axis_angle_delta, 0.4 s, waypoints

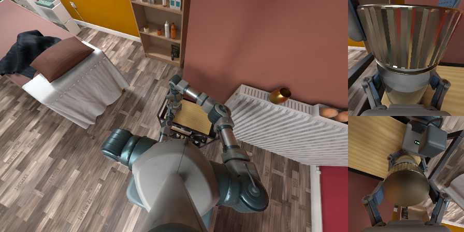R 466 161 945, 0 0 -100, -38 93 0, 91. L 479 161 865, 98 3 -17, 3 -100 0, 92. Base. Camera 39 20 1747, 34 12 -93, 33 -94 0

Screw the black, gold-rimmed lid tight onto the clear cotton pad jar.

right position: 0.0 -0.1 -0.3; rotation: 0.00 0.01 -1.00 46.0; gripper: 7.5
left position: 0.0 0.0 -0.1; rotation: 0.79 -0.46 0.41 0.2; gripper: 7.9
base: 0.0 0.0 0.0
